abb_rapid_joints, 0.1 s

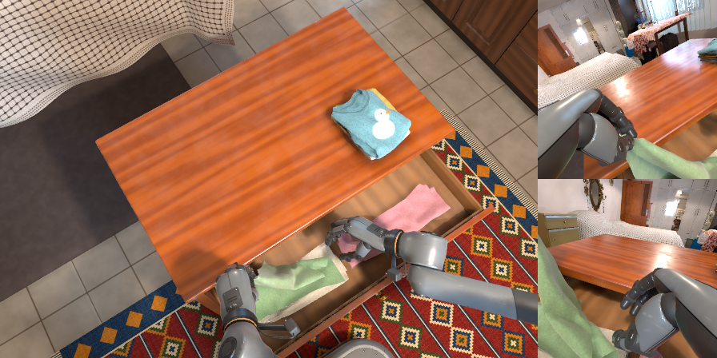R joints -9 44 -39 108 16 -18 54, 460 -135 768, 9 54 -84, 99 7 15, 31, tips 17 23 124, 26 70 125, 6 71 125, -15 70 121. L joints 8 50 -48 126 2 -53 71, 487 91 889, 13 -27 -95, -98 9 -16, 0, tips 16 -47 120, 24 -54 124, 6 -56 124, -13 -50 121. Torso joints 694. Base. Camera 348 119 1834, 31 -18 -93, -53 -85 -1
T_ROB_R: MoveAbsJ [-8.8,44.4,-39.1,108.4,16.0,-18.1,54.1], vmax, fine, tool0;
T_ROB_R: g_MoveTo 30.9;
T_ROB_R: Set_thumb [16.8,23.1,123.7];
T_ROB_R: Set_index [25.7,70.5,124.8];
T_ROB_R: Set_middle [5.6,70.6,124.6];
T_ROB_R: Set_ring [-14.6,70.1,121.0];
T_ROB_L: MoveAbsJ [8.5,50.3,-48.4,126.3,2.5,-53.5,70.6], vmax, fine, tool0;
T_ROB_L: g_MoveTo 0.0;
T_ROB_L: Set_thumb [16.1,-46.7,119.9];
T_ROB_L: Set_index [24.2,-54.5,124.1];
T_ROB_L: Set_middle [5.6,-56.4,124.0];
T_ROB_L: Set_ring [-12.9,-50.3,121.3];
Set_torso [693.7];
Set_base [0.0,0.0,0.0];

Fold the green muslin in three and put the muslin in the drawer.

T_ROB_R: MoveAbsJ [-6.3,48.8,-41.3,108.8,21.9,-14.8,54.6], vmax, fine, tool0;
T_ROB_R: Set_thumb [16.7,23.3,123.7];
T_ROB_R: Set_index [25.7,70.4,124.8];
T_ROB_R: Set_middle [5.6,71.2,124.6];
T_ROB_R: Set_ring [-14.7,71.1,121.0];
T_ROB_L: MoveAbsJ [9.0,52.2,-47.9,129.4,5.0,-53.6,68.9], vmax, fine, tool0;
T_ROB_L: Set_thumb [20.5,-67.3,108.6];
T_ROB_L: Set_index [23.2,-37.3,116.0];
T_ROB_L: Set_middle [5.6,-47.8,119.6];
T_ROB_L: Set_ring [-12.9,-50.2,121.3];
Set_base [-0.1,0.0,0.0];
